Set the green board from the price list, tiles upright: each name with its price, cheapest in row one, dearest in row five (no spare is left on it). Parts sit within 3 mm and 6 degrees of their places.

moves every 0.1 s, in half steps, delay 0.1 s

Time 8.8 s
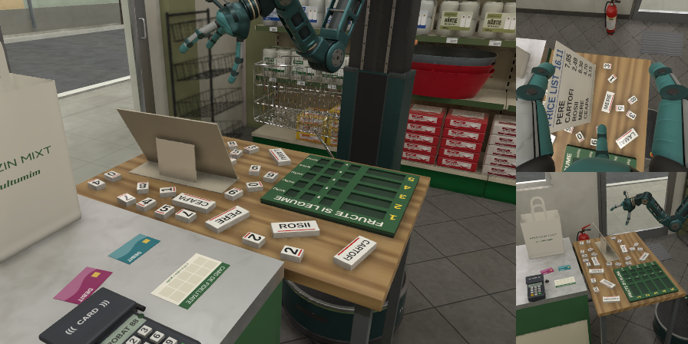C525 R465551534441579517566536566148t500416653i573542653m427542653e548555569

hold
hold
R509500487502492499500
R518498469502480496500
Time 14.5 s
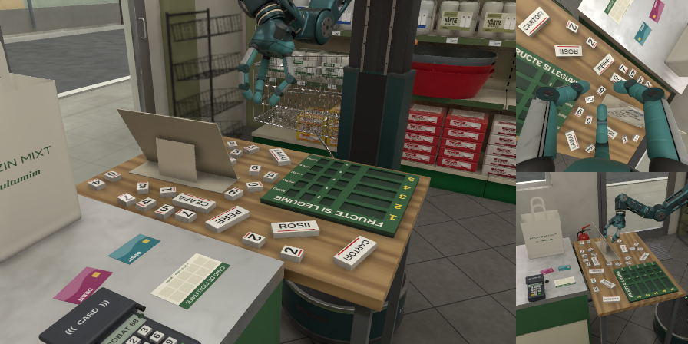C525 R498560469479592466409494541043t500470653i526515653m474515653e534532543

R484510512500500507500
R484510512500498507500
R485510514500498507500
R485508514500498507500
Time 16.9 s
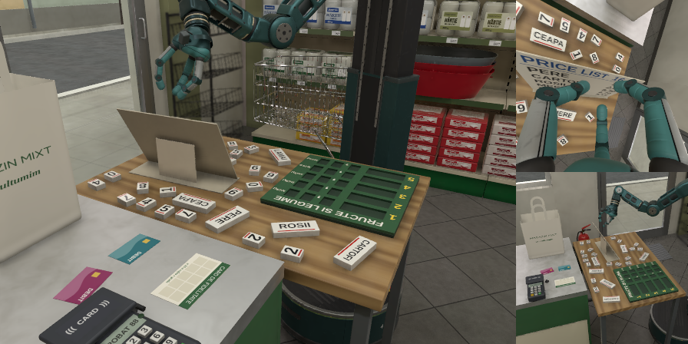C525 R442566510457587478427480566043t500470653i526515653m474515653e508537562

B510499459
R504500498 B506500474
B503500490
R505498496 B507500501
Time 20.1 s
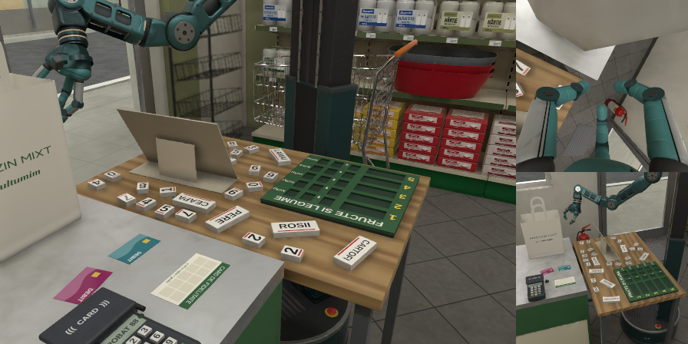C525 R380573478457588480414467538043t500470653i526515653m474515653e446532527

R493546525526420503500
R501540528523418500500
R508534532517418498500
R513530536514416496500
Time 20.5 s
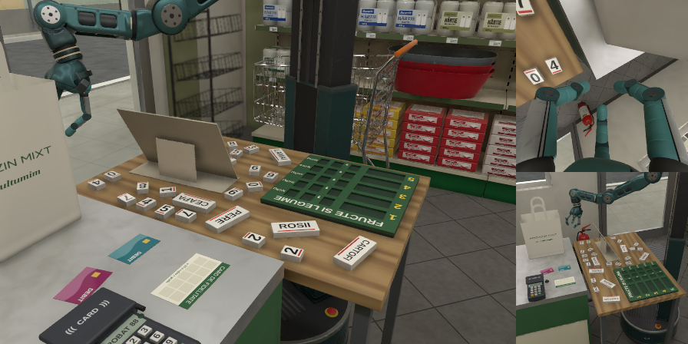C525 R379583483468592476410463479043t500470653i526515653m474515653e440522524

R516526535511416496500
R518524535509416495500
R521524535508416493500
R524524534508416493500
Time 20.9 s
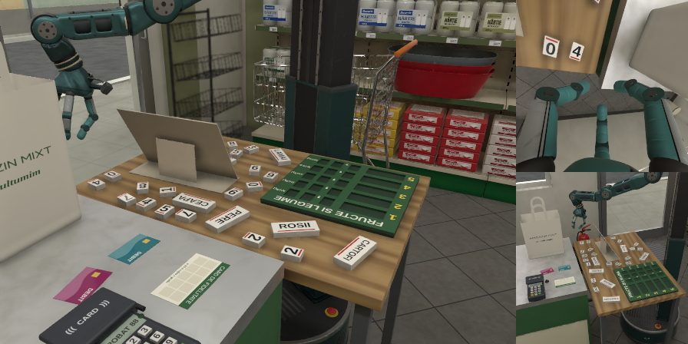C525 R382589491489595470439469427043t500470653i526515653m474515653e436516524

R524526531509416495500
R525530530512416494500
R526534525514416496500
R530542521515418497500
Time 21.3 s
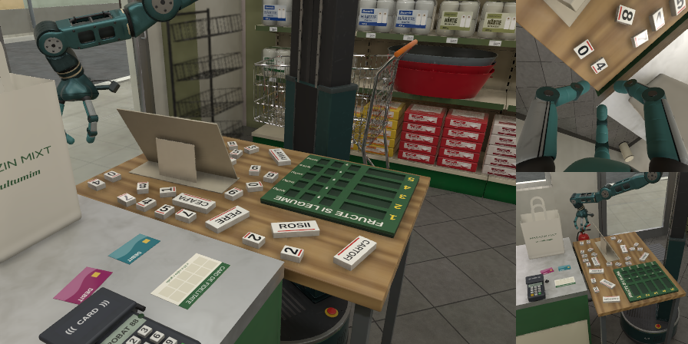C525 R388595498511596476492477403043t500470653i526515653m474515653e436516524

R532552515516418500500
R531558512516420502500
R530560511517424508500
R528556509516432512500
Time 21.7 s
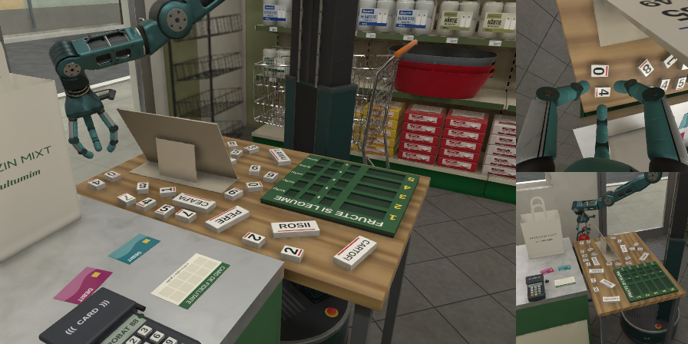C525 R394606503521598497549487414043t500470653i526515653m474515653e445528522

R522546507510452513500
R513534506503470510500
R506520502498486506500
R500512500
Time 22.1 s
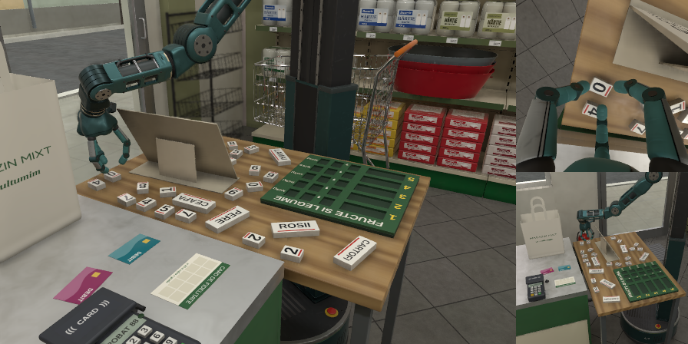C525 R399615505511599511578498438043t500470653i526515653m474515653e458541525

hold
hold
hold
hold
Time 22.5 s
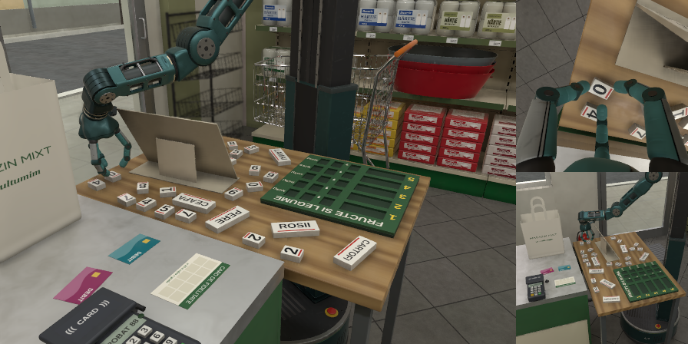C525 R398617505510599511580499440043t500470653i526515653m474515653e459542525

R499512502496502505500
R499522502493502509500
R499524502491502508500
R500520500493502505500
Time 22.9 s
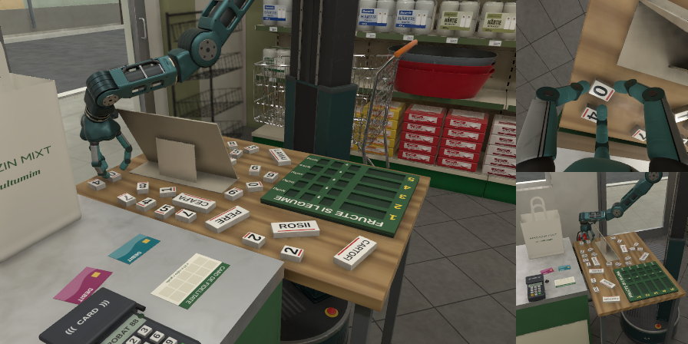C525 R398619505507599508579500439043t500470653i526515653m474515653e460544527

R502514501496500505500
R500508500
R500504500
hold
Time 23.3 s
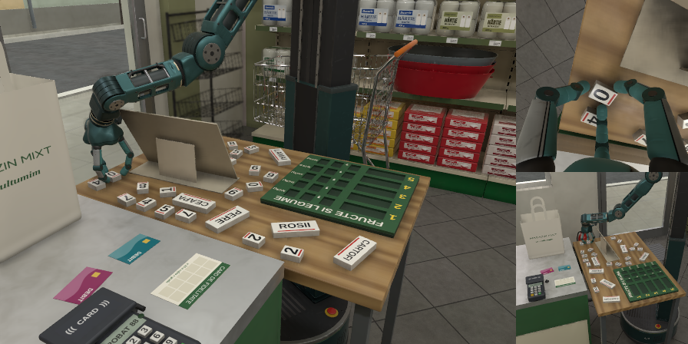C525 R398623505503600505579500439043t500470653i526515653m474515653e462546528

hold
hold
Rt500505500i496498500m504498500
hold
Ri496498500m504498500
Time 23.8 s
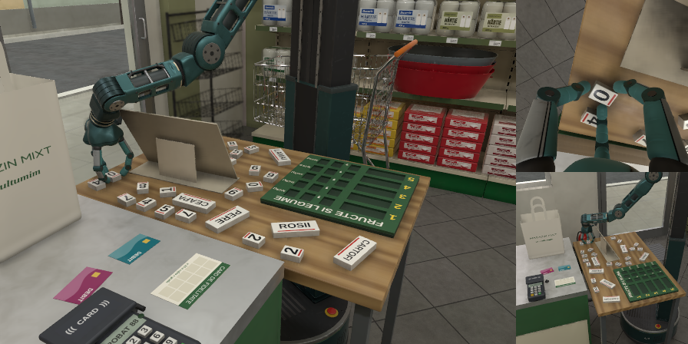C525 R398623505503600505579500439039t500472653i524514653m476514653e462546528

Ri497498500m503498500
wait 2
Ri498499499m502499499
Ri497498499m503498499
Ri496498498m504498498
Ri495497498m505497498
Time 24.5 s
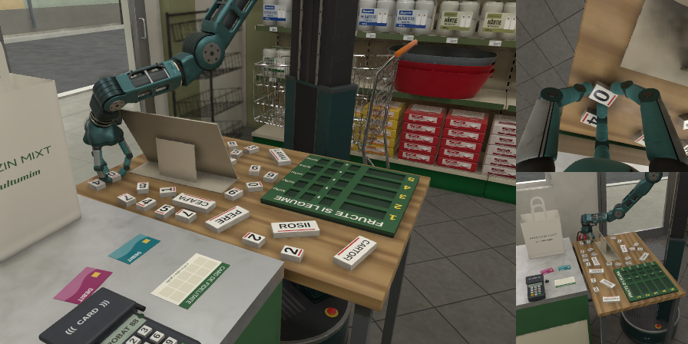C525 R398623505503600505579500439033t500474653i521512653m479512653e462546528

hold
Rt500501499i495497498
R500496500
R498482499505498494500
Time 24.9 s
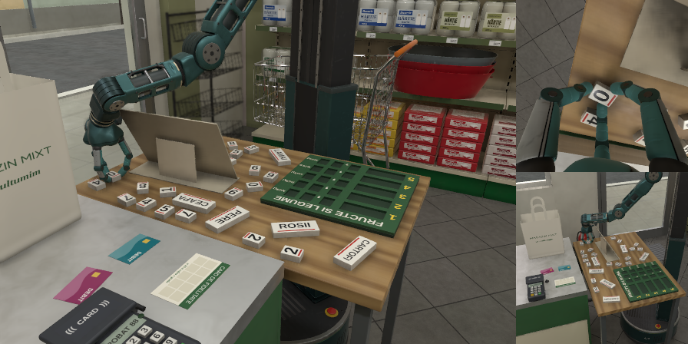C525 R398623505503600505579500439032t500474653i521512652m479512652e462546528

R501468496511494489500
R507460478522474485500
R521460463532454479500
R543462445536444477500
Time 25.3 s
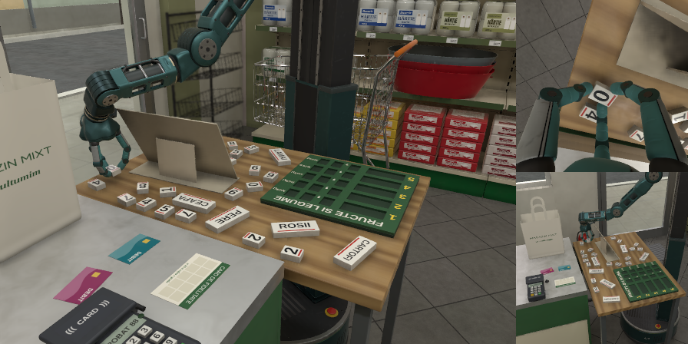C525 R399617504510599514584500445032t500474652i520512652m479512652e459542524

R568468436538444481500
R590476431531452489500
R603484434527460495500
R611490440522470502500
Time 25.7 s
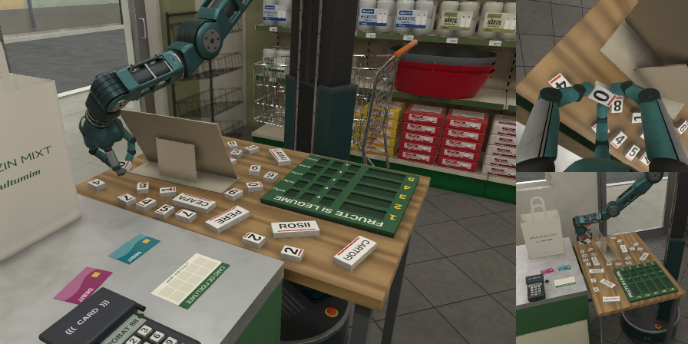C525 R412610491511590543598497481032t500474652i520512652m479512652e464537511

R616494444515474507500
R616496449510478510500
R620496454506480512500
R622496458500480513500
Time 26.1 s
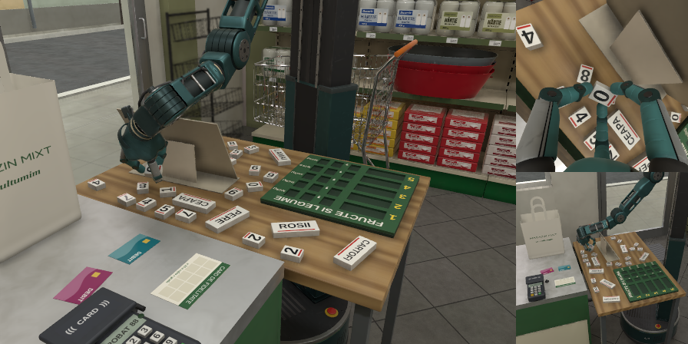C525 R436608479496583555600503502032t500474652i520512652m479512652e482542506

R621496466496480512500
R624496475491478511500
R625496487490478510500
R626498502485478506500
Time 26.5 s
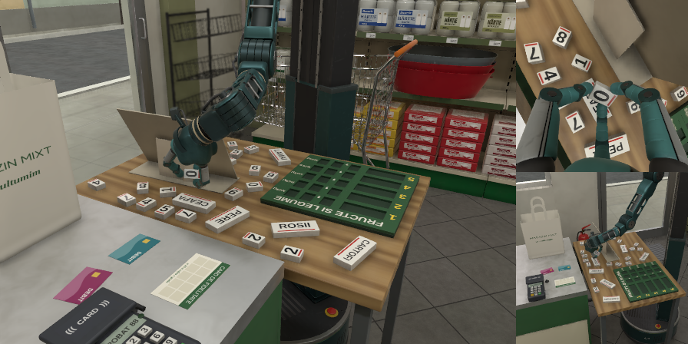C525 R462607471479584551598513518032t500474652i520512652m479512652e499549510

R624500517482476501500
R618502534478472495500
R613504548476470489500
R607508561478466480500
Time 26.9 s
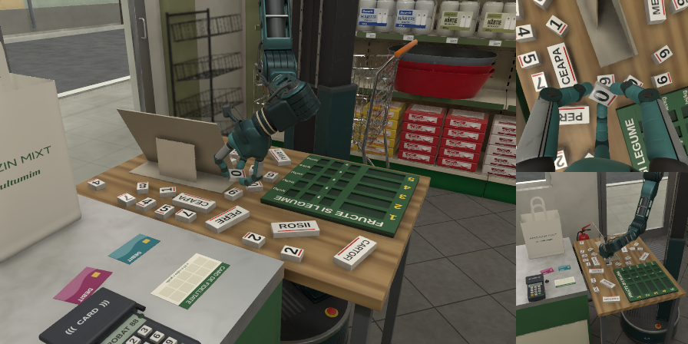C525 R488607474469589534592519534032t500474652i520512652m479512652e511557525

R600510566480460477500
R595512570483454474500
R592514570487448472500
R588516572492446471500
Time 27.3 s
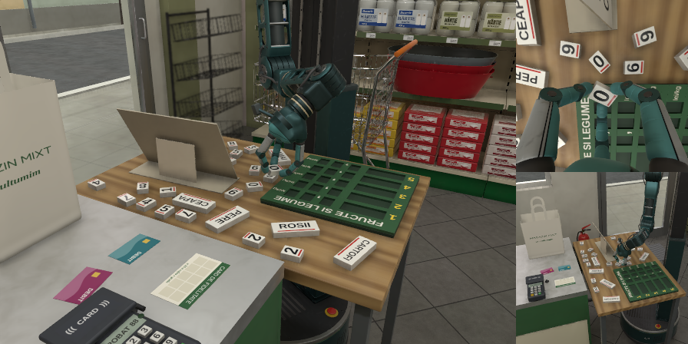C525 R511609487476597511581513557032t500474652i520512652m479512652e510564549

R581516569495446471500
R564516555497454472500
R545516540497464478500
R525518523500480484500
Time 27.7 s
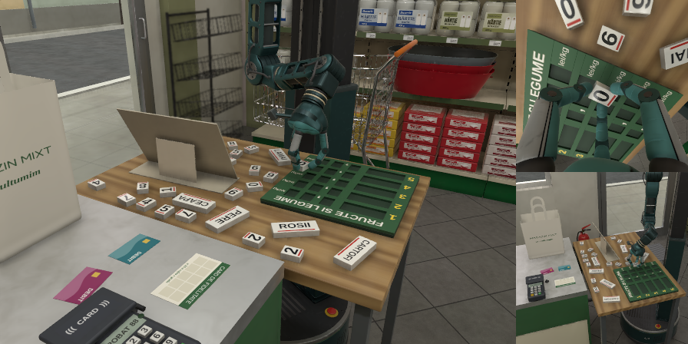C525 R528612501493600500556504583032t500474652i520512652m479512652e499564566

R509516507501492493500
R503512500
R501508498
hold
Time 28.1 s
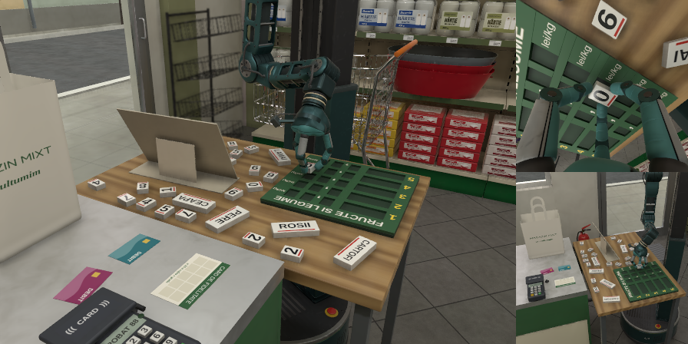C525 R531616504500600500548501588032t500474652i520512652m479512652e496563569

hold
hold
R502508501
R503516502500498500500
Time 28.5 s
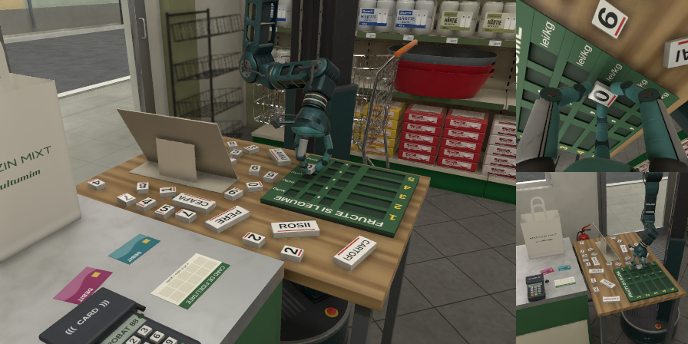C525 R532616504500600500548500588032t500474652i520512652m479512652e496563569

R503518502
R502516501
R500510500
R500504500
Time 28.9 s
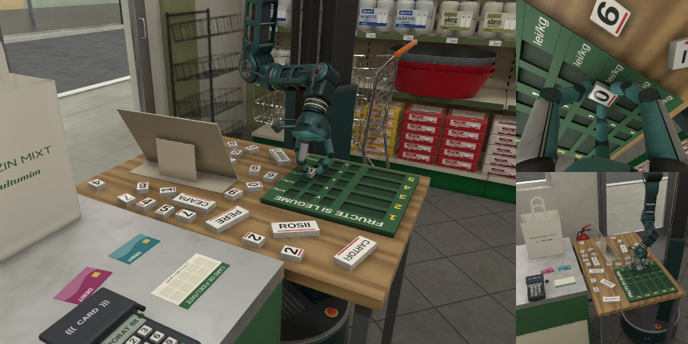C525 R532620504500600500547500588032t500474652i520512652m479512652e496563569

R500502500
hold
hold
Ri500500501m501500500
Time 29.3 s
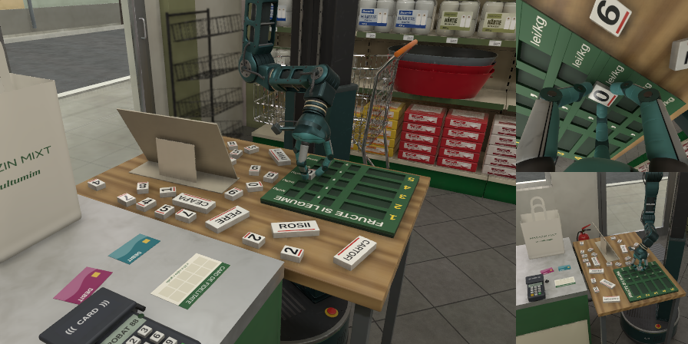C525 R532620504500600500547500588032t500474652i520512652m479512652e496563569

Rt500500501i500500501
Rt500499500i500500499m499500500
R500496500t500498500i501500499m499501500
R497484498t500498499i502501499m498501499
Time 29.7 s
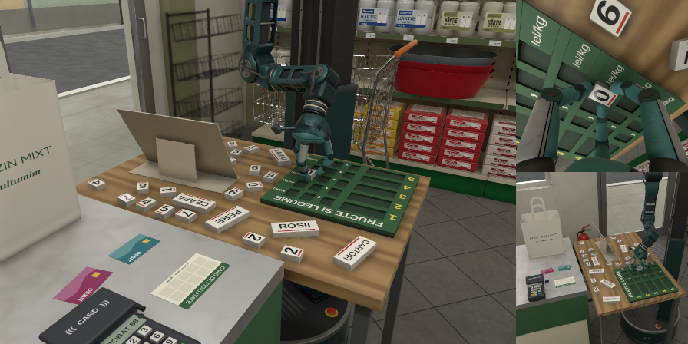C525 R532620504500600500547500588034t500474653i521512653m479512653e496563569

R492470491500502503500t500497500i502501500m498501500
R473468473503506510500t500497500i503502500m497502500
R450474453505512517500i503502500m496502500
R430484434508518522500
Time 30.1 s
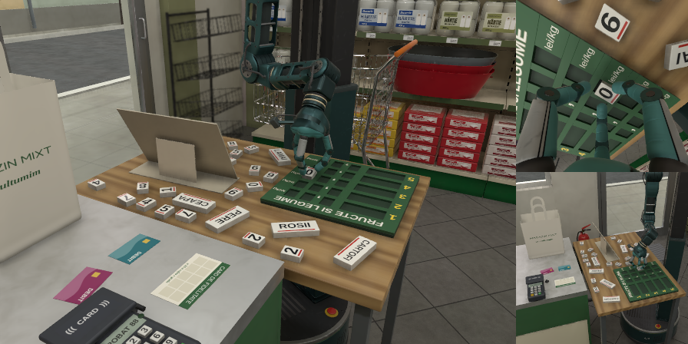C525 R529615501497600500549501587039t500471652i523514652m476514652e498564568

R415490423511524524500i502501500
R408496420514526524500
R405498423515524522500
R401498425515524520500
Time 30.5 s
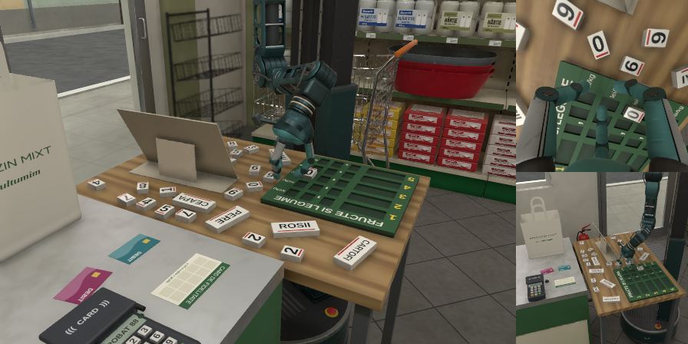C525 R512613487483598510562503579044t500470652i526515652m474515652e507564555

R398498430514526514500
R394498437509530507500
R391500445502534504500
R386502454493538499500
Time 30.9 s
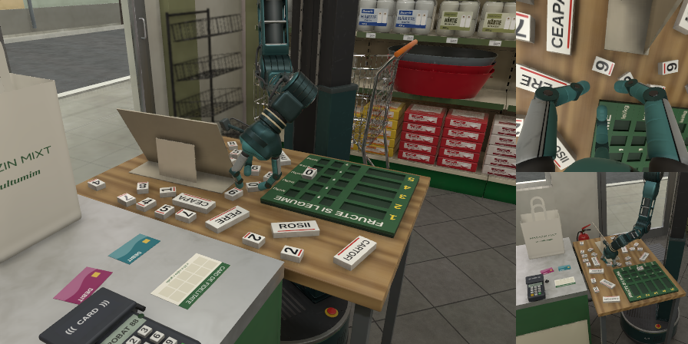C525 R490612472477594525576501565044t500470652i526515652m474515652e508561535

R384502462484542495500
R384504470476544491500
R385506475472546491500
R392506479469544491500
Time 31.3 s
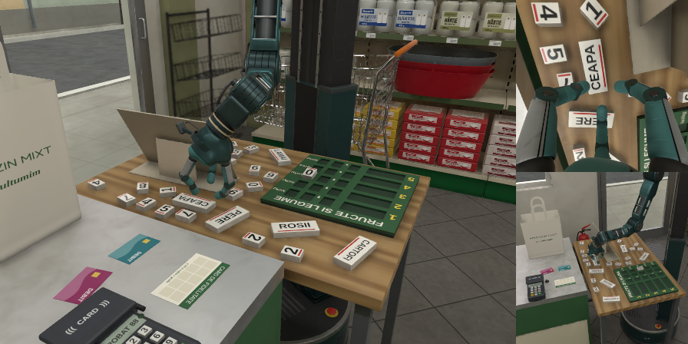C525 R466613464488597522592502539044t500470652i526515652m473515652e499556523

R404508483471542492500
R433512488477532494500
R462514493482520496500
R485512496
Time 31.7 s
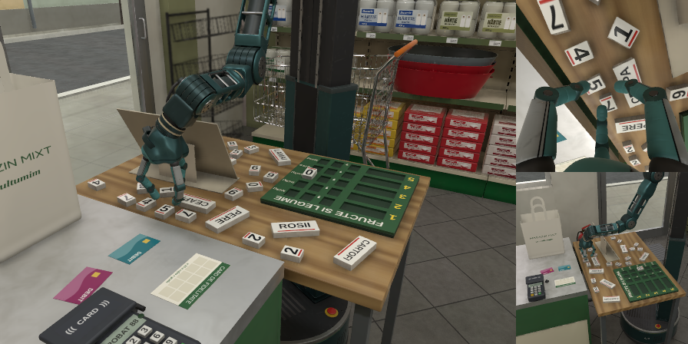C525 R446615459499600504600500510044t500470652i526515652m473515652e489553520

R498510499497502500500
hold
R502502501
hold
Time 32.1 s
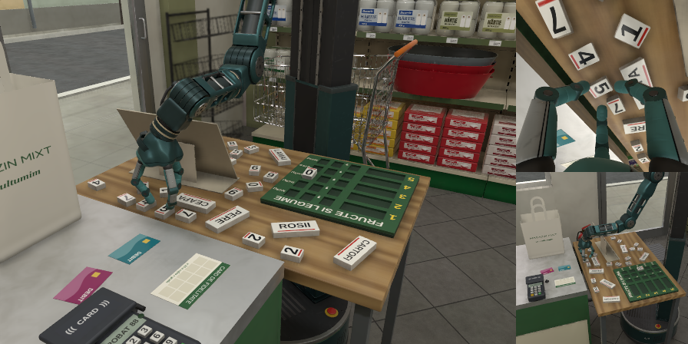C525 R444617459500600500600500506044t500470652i526515652m473515652e488553520

hold
R501512498
R501522498500502500500
R501524498
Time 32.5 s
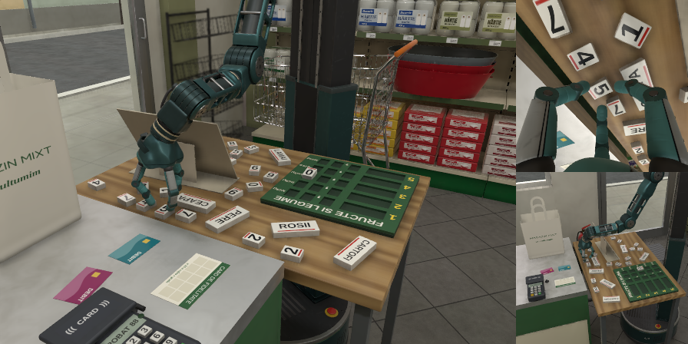C525 R445619459500600500600500506044t500470652i526515652m473515652e488553520

R501520498
R501514498
R498508499
hold
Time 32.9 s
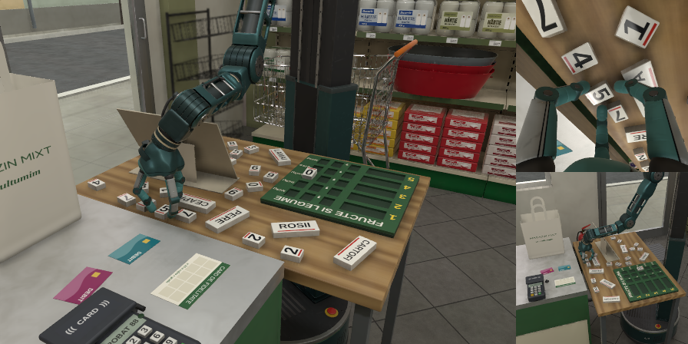C525 R445622458500600500600500505044t500470652i526515652m474515652e488553519

R500500500
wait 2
Rt500505501i496498501m503498501
hold
Rt500506500i496498500m504498500
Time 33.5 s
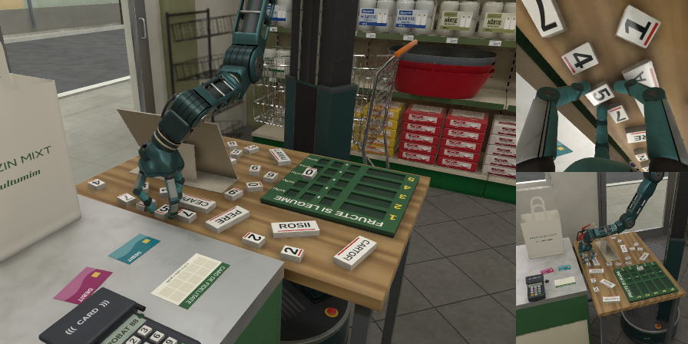C525 R445623458500600500600500505041t500472653i525514653m475515653e488553519

Rm504497499
hold
hold
Rm504498500
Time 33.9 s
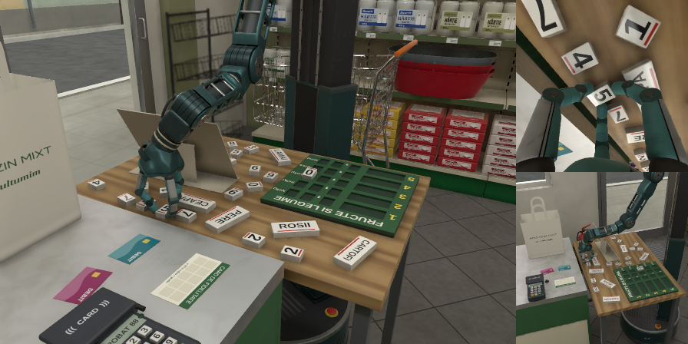C525 R445623458500600500600500505034t500476653i522513653m478513653e488553519

Rm504497500
Rt500502499m505497499
hold
Rt500503499m505497498
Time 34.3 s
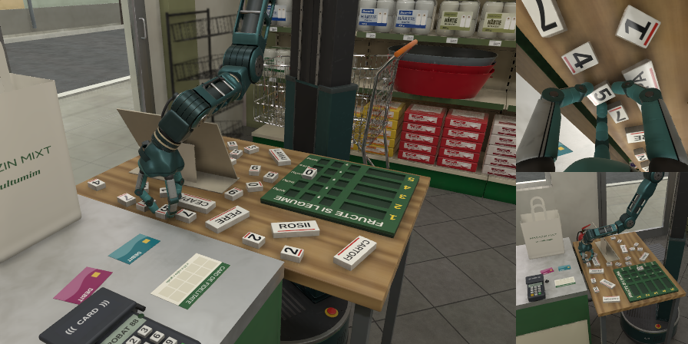C525 R445623458500600500600500505033t500476653i522513653m479512653e488553519

Rt500504498i499499499m504498498
R500496500
R500482500498502499500
R503468500496508499500
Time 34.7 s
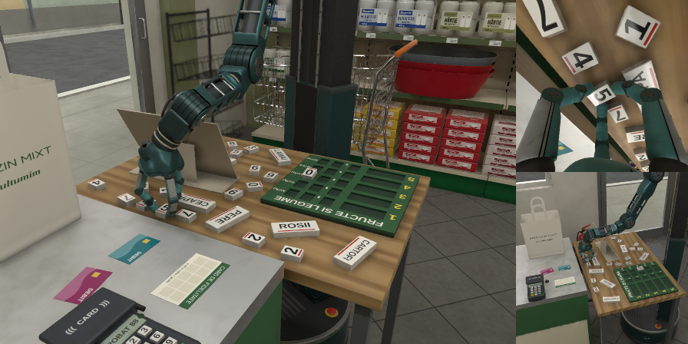C525 R445622458500600500600500505032t500477652i522513652m479512653e488553519

R509464492487530497500
R521466483477554494500
R534472476471570492500
R546478470466576491500
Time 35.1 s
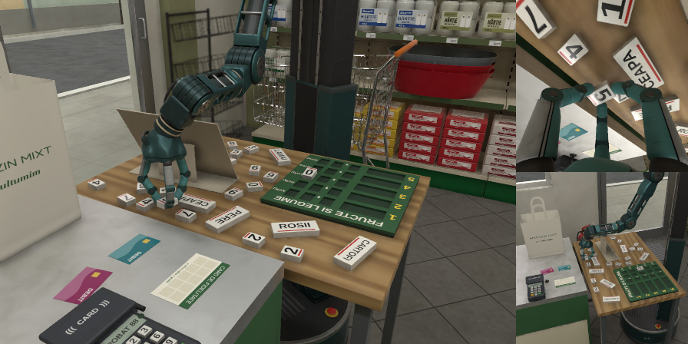C525 R448614455501599487597496477032t500477652i522513652m479512653e489554520

R560486469465578493500
R572492473465578493500
R582498486465576493500
R590502499463574492500
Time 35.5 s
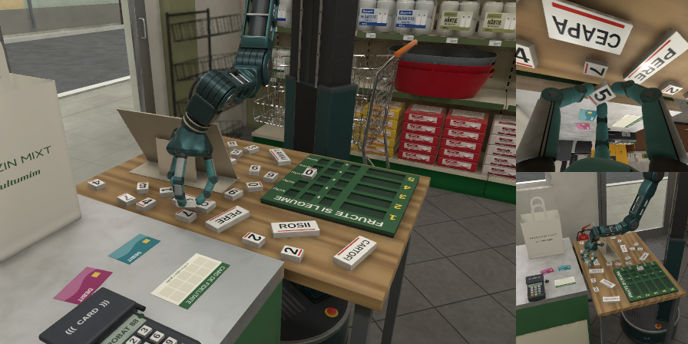C525 R461612449491593463569479431032t500477652i522513652m479512653e494555522

R594502520463570492500
R594498539463566489500
R592496557464562482500
R591496569465558477500
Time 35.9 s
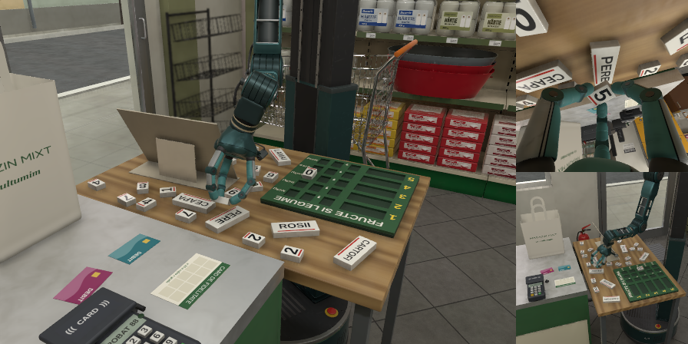C525 R481611454474582449527455415032t500477652i522513652m479512653e503560533

R586496578468554472500
R582496583473550466500
R581496584480548461500
R582496587487546459500
